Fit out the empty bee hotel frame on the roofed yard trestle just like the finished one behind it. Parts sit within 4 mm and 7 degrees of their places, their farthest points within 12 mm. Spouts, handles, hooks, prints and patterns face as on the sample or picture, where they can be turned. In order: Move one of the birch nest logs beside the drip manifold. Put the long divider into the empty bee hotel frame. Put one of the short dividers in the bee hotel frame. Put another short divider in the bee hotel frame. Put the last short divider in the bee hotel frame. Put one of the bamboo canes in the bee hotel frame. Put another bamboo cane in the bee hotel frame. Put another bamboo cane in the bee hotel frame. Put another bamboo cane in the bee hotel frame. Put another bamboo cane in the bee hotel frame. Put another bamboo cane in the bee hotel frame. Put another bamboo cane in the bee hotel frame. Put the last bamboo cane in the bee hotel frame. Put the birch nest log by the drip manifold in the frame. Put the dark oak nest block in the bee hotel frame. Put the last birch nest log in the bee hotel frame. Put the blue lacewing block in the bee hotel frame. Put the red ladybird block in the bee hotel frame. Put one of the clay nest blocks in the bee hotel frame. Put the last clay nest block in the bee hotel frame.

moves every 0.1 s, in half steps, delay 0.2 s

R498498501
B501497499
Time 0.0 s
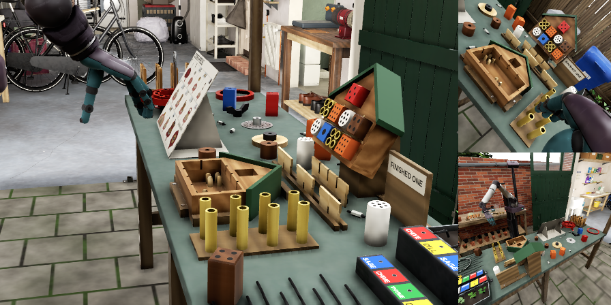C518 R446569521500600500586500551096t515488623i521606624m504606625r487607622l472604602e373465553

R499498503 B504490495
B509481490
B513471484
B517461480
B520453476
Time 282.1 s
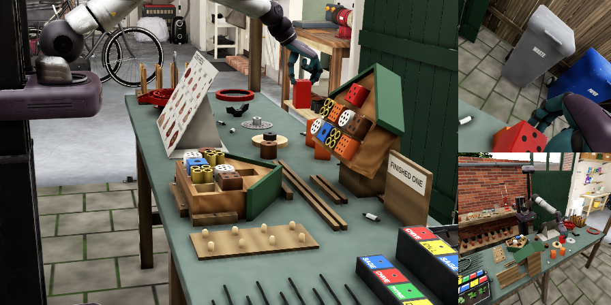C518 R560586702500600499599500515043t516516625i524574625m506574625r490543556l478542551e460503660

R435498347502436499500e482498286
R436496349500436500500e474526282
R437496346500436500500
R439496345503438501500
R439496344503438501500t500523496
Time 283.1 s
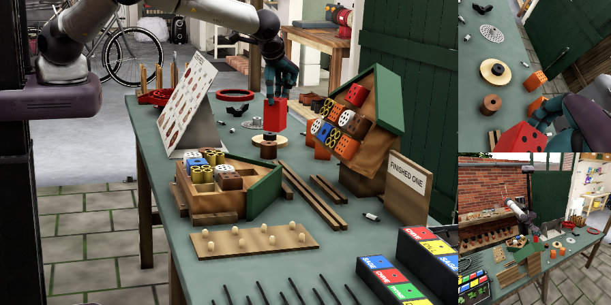C518 R533587635501600499545500589043t515516625i524574625m506574625r490543556l478542551e444510581

R437502346501438502500e475556454
R439502350501438502500e484552465
R445508367501442504500
R453514391499450504500
R466520427499462503500
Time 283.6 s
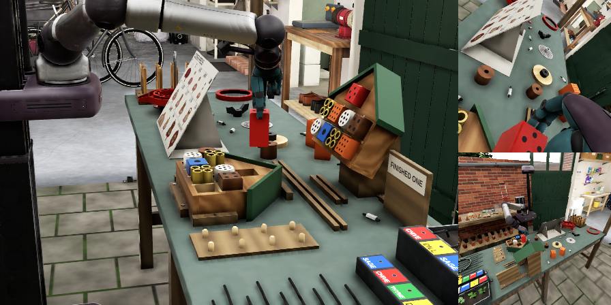C518 R520587602502600500500500600043t515516625i524574625m506574625r490543556l478542551e436521568

R478522457499474503500
R489516481
R495508493499494503500
Rt502523495
hold
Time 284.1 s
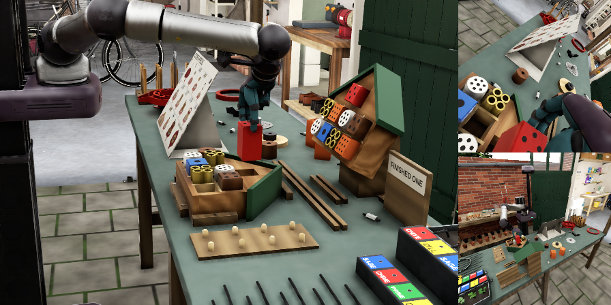C518 R514591589501600500477500597043t515516625i524574625m506574625r490543556l478542551e437527567

R496498501
hold
hold
R497498503
R496498508
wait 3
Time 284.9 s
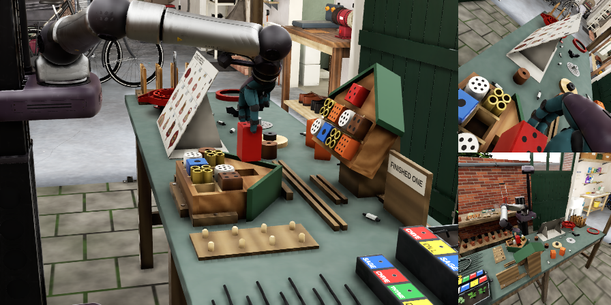C518 R514591589500600500476500597043t515516625i524574625m506574625r490543556l478542551e437527567

R494506508499500498500
R494516513
R493534511
R494548506
R497552503
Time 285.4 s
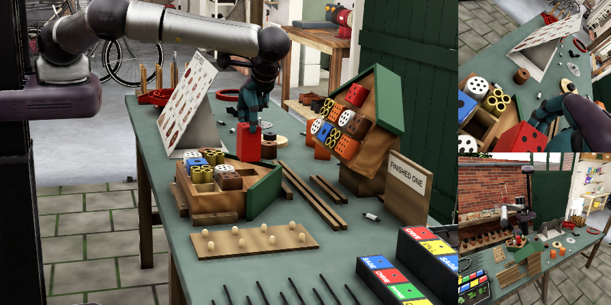C518 R514593590501600500476501597043t515516625i524574625m506574625r490543556l478542551e437527567

R499546503499500498500
R499548503t503523496
R496554501e506534494
R496560501
R499560503
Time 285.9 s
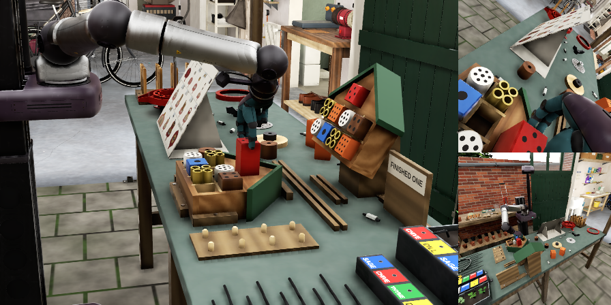C518 R514604591501600499476501597043t515516625i524574625m506574625r490543556l478542551e438532566

R499548503
R499532503
R496516501
hold
hold
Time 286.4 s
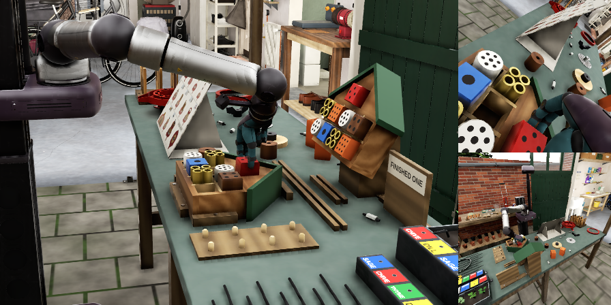C518 R514615591501600499476501597043t516516625i524574625m506574625r490543556l478542551e439539565

hold
Rt501518497i499491499m500492498
R498494501t500506499i500497499m500497499
R498486501t500499500i500501500m500501500
R499476503500502500500t500497500i500503500m500503500
R499468503500504500500t500495500i500505500m500505500
R499462509500510500500t500486499i500517499m500517499r500498504l500499504
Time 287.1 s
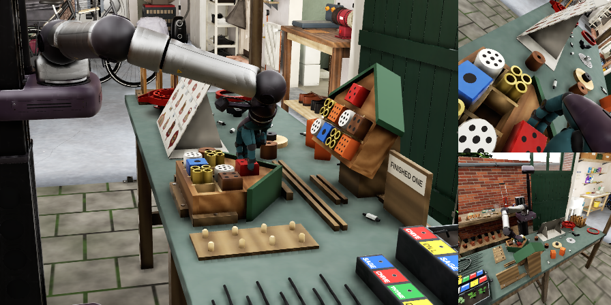C518 R513616591501600499476501597045t516514625i524574625m507574626r490543556l478542551e439539565

R506456530500524500500t500490500i500514500m500514500r500499503l500499503
R514450557500540500500r500498507l501498506
R526458593500556500500t499500500r500499504l500499503e483458500
R534468622502568499500l500500503
R541478636502574499500r500500502l500500502
